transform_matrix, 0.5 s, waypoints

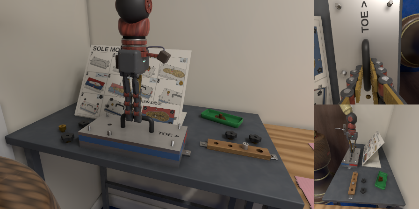R 498 -91 102, 1 0 -100, -100 7 -1, 13. Camera 17 -252 320, 92 19 -35, 21 -98 3
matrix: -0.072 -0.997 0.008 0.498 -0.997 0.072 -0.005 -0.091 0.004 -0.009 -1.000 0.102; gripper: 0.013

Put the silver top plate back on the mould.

matrix: -0.072 -0.997 0.009 0.498 -0.997 0.072 -0.006 -0.091 0.005 -0.009 -1.000 0.098; gripper: 0.026
